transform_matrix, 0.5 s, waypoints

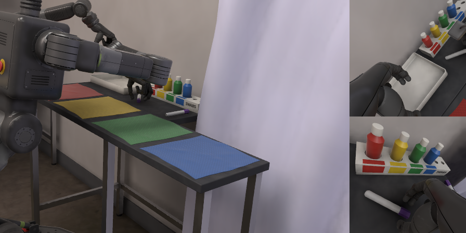R 514 18 25, 10 14 -98, 79 -62 -1, 38, tips 15 20 124, 24 73 125, 6 73 125, -10 40 66, -21 39 60. L 503 264 171, 0 -1 -100, -94 35 0, 62, tips 15 -8 124, 23 -85 126, 6 -86 125, -10 -40 66, -22 -39 59. Base. Camera -506 -1336 445, 65 71 -28, 75 -66 7
right matrix: 0.607 0.788 0.103 0.514 0.776 -0.615 0.140 0.018 0.174 -0.005 -0.985 0.025; gripper: 0.038; thumb: 0.015 0.020 0.124; index: 0.024 0.073 0.125; middle: 0.006 0.073 0.125; ring: -0.010 0.040 0.066; little: -0.021 0.039 0.060
left matrix: -0.352 -0.936 0.001 0.503 -0.936 0.352 -0.007 0.264 0.006 -0.003 -1.000 0.171; gripper: 0.062; thumb: 0.015 -0.008 0.124; index: 0.023 -0.085 0.126; middle: 0.006 -0.086 0.125; ring: -0.010 -0.040 0.066; little: -0.022 -0.039 0.059
base: 0.000 0.000 0.000

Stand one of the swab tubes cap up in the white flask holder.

right matrix: 0.606 0.788 0.106 0.514 0.777 -0.616 0.132 0.018 0.170 0.003 -0.986 0.013; thumb: 0.015 0.020 0.125; index: 0.024 0.074 0.125; little: -0.021 0.039 0.059
left matrix: -0.352 -0.936 0.001 0.503 -0.936 0.352 -0.006 0.264 0.005 -0.003 -1.000 0.170; index: 0.024 -0.085 0.126; ring: -0.010 -0.041 0.066; little: -0.021 -0.040 0.059
